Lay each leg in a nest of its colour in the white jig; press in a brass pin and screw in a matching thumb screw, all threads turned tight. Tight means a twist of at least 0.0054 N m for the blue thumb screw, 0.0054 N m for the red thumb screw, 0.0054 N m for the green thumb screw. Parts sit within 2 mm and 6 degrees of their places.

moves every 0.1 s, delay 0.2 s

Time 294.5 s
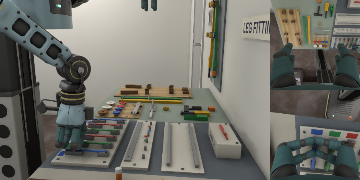C513 R456579405491600502520500598000t519493609i519507609m481508609r481492609e413472373 L512479519500600500488500401112t519566631i519434631m481434631r481566631e483438588

R499499501t500496500r500496500
hold
hold
hold
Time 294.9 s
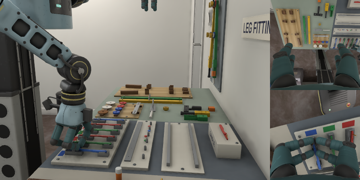C513 R456578405491600503535500594008t519488609i519512609m481512609r481488609e413472373 L513479519500600500488500401112t519566631i519434631m481434631r481566631e483438588

Rt500498500i500502500m500502500r500498500
hold
Ri500502500m500502500r500498500
hold
hold
R499498501
R499496501
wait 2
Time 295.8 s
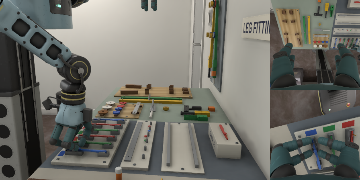C513 R456578405491600503535500594011t519486609i519514609m481514609r481486609e413472373 L513479519500600500488500401112t519566631i519434631m481434631r481566631e483438588

hold
hold
R507494504500494500500t500498500i500502500m500502500r500498500
R516489509500488500500
R530489517500478500500
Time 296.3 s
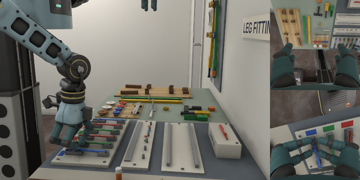C513 R457577406491600503534500594012t519486609i519514609m481514609r481486609e413472373 L512479519500600500488500401112t519566631i519434631m481434631r481566631e483438588

R542492523500469500500
R551496527500463499500e545522511
R556497528500460499500
R557499529500459499500
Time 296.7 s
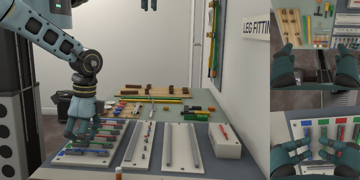C513 R467575411491600501508500600015t519484609i519516609m481516609r481484609e422477375 L512479519500600500488500401112t519566631i519434631m481434631r481566631e483438588

R558501529500459500500
R556503529500461499500
R553505528500463499500
R544509523500470499500
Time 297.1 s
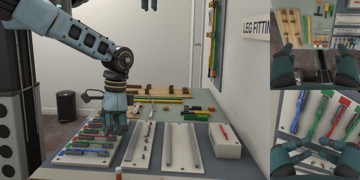C513 R486575420491600497461499592015t519484609i519516609m481516609r481484609e440484383 L513479519500600500488500401112t519566631i519434631m481434631r481566631e483438588

R533512517500478499500
R519510510500487499500
hold
hold
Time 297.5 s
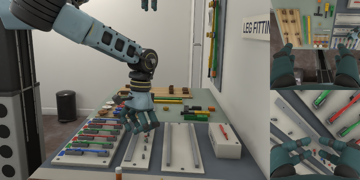C513 R501578428492600495433499574015t519484609i519516609m481516609r481484609e450489391 L513479520500600500488500401112t519566631i519434631m481434631r481566631e483438589

hold
hold
R499500500
hold
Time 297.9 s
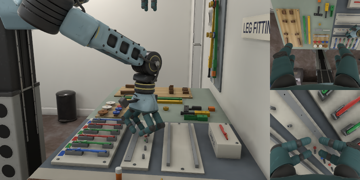C513 R502579429493600495430499572015t519484609i519516609m481516609r481484609e451489392 L512479519500600500488500401112t519566631i519434631m481434631r481566631e482438589

hold
R499500500
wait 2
R499503500
R499505500499500499500
R499507499
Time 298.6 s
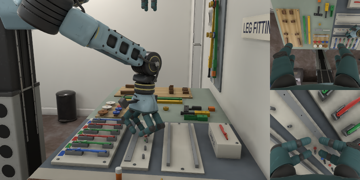C513 R502580428493600495431499572015t519484609i519516609m481516609r481484609e451489392 L513479519500600500488500401112t519566631i519434631m481434631r481566631e483438589

R499507500
R498505500500500500500
hold
hold
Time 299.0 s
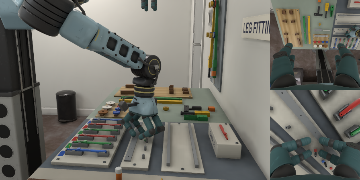C513 R502582428494600494431500572015t519484609i519516609m481516609r481484609e451490393 L513479519500600500488500401112t519566631i519434631m481434631r481566631e483438589

Rt500505500i500495500m500495500r500505500
hold
Rt500505500i500495500m500495500r500505500
Rt500505500i500495500m500495500r500505500
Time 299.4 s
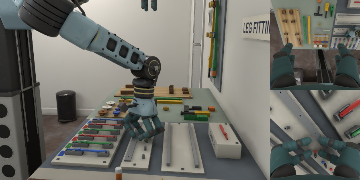C513 R502582428494600494431500572009t519488609i519513609m481513609r481487609e451490393 L513479519500600500488500401112t519566631i519434631m481434631r481566631e483438589

Rt500505500i500495500m500495500r500505500
Rt500505500i500495500m500495500r500505500
Rt500504500i500495500m500499500r500501500
Rt500501499i500498498m500497498r500503498
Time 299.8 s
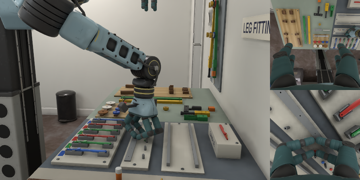C513 R502582428494600494430500572000t519493609i519508609m481508609r481492609e451490393 L513479519500600500488500401112t519566631i519434631m481434631r481566631e483438589

Ri500498498
Rt500502498i500497497m500496498r500504498
Rt500502499i500497498
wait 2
R499499500
R499496500
R496488500
R490481499500499500500t500501499i500498499
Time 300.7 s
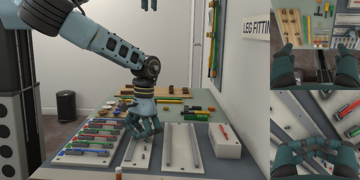C513 R502582428494600494430500572000t519494609i519507609m481508610r481492610e451490392 L513479520500600500488500401112t519566631i519434631m481434631r481566631e483438589

R473479497500496500500
R455481496500493500500
R441486494500492500500e466482473
R434491494500491500500
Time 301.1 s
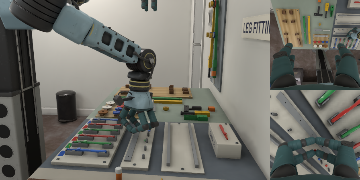C513 R492575427495600494427500568000t519494609i519507609m481508610r481492610e445486387 L513479520500600500488500401112t519566631i519434631m481434631r481566631e482438589

R433496494500491501500
R434500494500491501500
R444503495500492501500
R456506496500494501500t500501499
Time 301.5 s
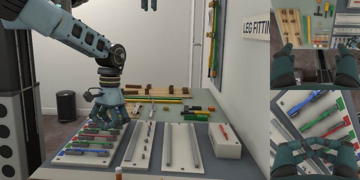C513 R470574424496600493420501560000t519494609i519507609m481508610r481492610e432481378 L512479519500600500488500401112t519566631i519434631m481434631r481566631e483438589

R473505499
R487503500
hold
Ri500499499
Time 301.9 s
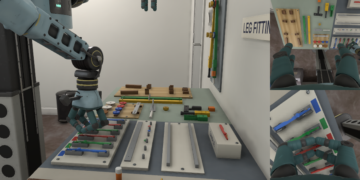C513 R462575423495600493418500557000t519494609i519507609m481508610r481492610e425479376 L512479519500600500488500401112t519566631i519434631m481434631r481566631e483438588

hold
hold
R498502501
R497504501
R497506501
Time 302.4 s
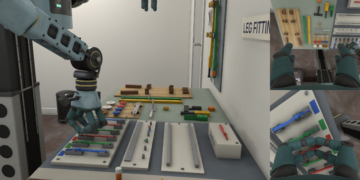C513 R461576423495600493418500557000t519494609i519507609m481508610r481492610e425479376 L512479519500600500488500401112t519566631i519434631m481434631r481566631e483438588

R499506501
R499505501
R499503501500504500500
R496502503500524500500
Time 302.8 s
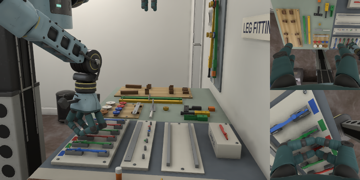C513 R461578423495600493418500557000t519494609i519507609m481508610r481492610e426480377 L513479519500600500488500401112t519566631i519434631m481434631r481566631e483438588

R494501506500547500500
R493500509500565500500
R494500511500572500500
R497500512500575500500
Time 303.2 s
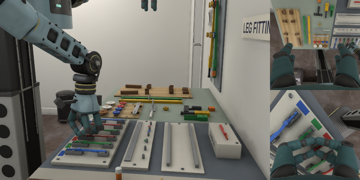C513 R460578425493600495449500586000t519494609i519507609m481508610r481492610e425481377 L512479519500600500488500401112t519566631i519434631m481434631r481566631e483438588

R499500512500575500500e498502500
R502500512501575500500
R504500511501575500500
R506500510501575500500
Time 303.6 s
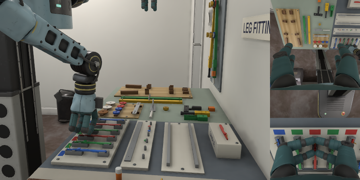C513 R459578429492600503534500594000t519494609i519507609m481508610r481492610e424482377 L513479519500600500488500401112t519566631i519434631m481434631r481566631e483438588

R507500508500571500500
R506500505500550500500t500499500i500500499m500498498r500502498
R503501503500527500500t500495500i500504500m500502499r500498499
Rt500493500i500506500m500504499r500496499
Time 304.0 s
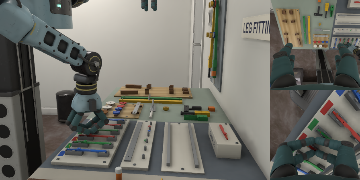C513 R462578432496600508591500541000t519494609i519507609m481508610r481492610e423484377 L513479519500600500488500401112t519566631i519434631m481434631r481566631e483438588

R499500501m500505500r500495500
Ri500503500r500497500
R498499500500496500500m500502500
R496498499500475500500t500501500i500499500
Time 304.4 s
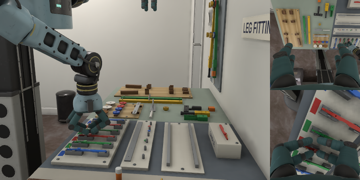C513 R462578432497600508594500533009t519487609i519513609m481512609r481488609e422484377 L513479519500600500488500401112t519566631i519434631m481434631r481566631e483438588

R493497496500452500500i500499500
R491497494500435500500
R492498491500428500500e506494499
R493499490500426500500
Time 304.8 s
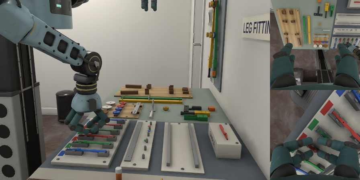C513 R460578431494600506571500570008t519488609i519512609m481512609r481488609e423483377 L513479519500600500488500401112t519566631i519434631m481434631r481566631e483438588

R496499489500425500500
R498500488500425500500
R501501489500425500500
R504502489499425500500
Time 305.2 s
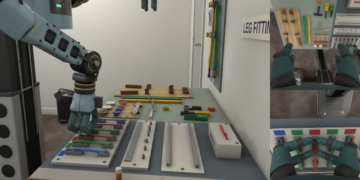C513 R459578427491600500492499600007t519488609i519512609m481512609r481488609e424481376 L513479519500600500488500401112t519566631i519434631m481434631r481566631e483438588

R506502491499429500500
R505501494499449500500
R502500498500473500500
hold
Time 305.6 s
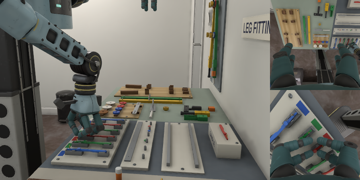C513 R461578423494600493420500560007t519488609i519512609m481512609r481488609e425481377 L513479519500600500488500401112t519566631i519434631m481434631r481566631e483438588

hold
hold
hold
hold
hold
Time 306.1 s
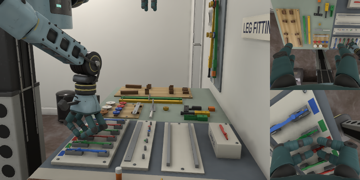C513 R461578423495600493418500557007t519488609i519512609m481512609r481488609e425481377 L513479519500600500488500401112t519566631i519434631m481434631r481566631e483438588

hold
R499499501
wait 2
Rt500504500i500495500m500495500r500505500
hold
R500499500t500504500i500495500m500495500
R499499501500504500500t500505500i500495500m500495500r500505500
R497500504500524500500t500499500i500500499m500500499r500501499e503500501
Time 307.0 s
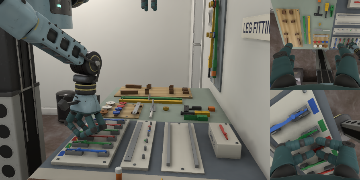C513 R461578423495600493418500557000t519492609i519508609m481508609r481492609e425481377 L513479519500600500488500401112t519566631i519434631m481434631r481566631e483438588

R494500507500548500500t500500499i500499498m500498498r500502498
R493500510500565500500i500499498
R494500511500572500500t500502499i500497499m500497498r500503498
R497500512500574500500
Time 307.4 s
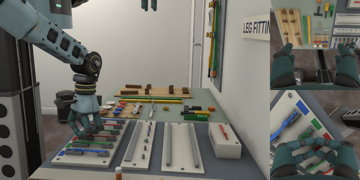C513 R460578425492600496450500586000t519492608i519507608m481508609r481492609e425481377 L513479519500600500488500401112t519566631i519434631m481434631r481566631e483438588

R499500513500575500500
R502500513500575500500t500501500
R504500512500575500500
R507500510500575500500e498503500
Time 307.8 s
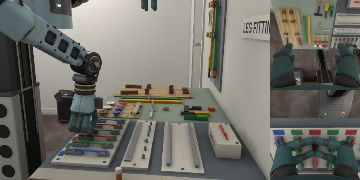C513 R459578429492600503534500594000t519493608i519506609m481508609r481492609e423483377 L512479519500600500488500401112t519566631i519434631m481434631r481566631e483438589

R508500508501571500500e500502501
R506499505501550500500t500500499i500500499m500499499r500502499
R503499503501527500500t500497500i500504500m500502500r500498500
Rt500495500i500506500m500504500r500496500
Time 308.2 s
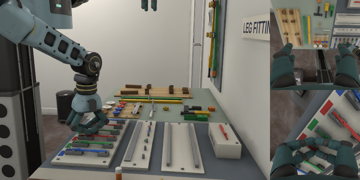C513 R462578432496600508591500541000t519493609i519506609m481508609r481492609e423484377 L513479519500600500488500401112t519566631i519434631m481434631r481566631e483438588

hold
hold
R498500500500496500500
R496499498499475500500
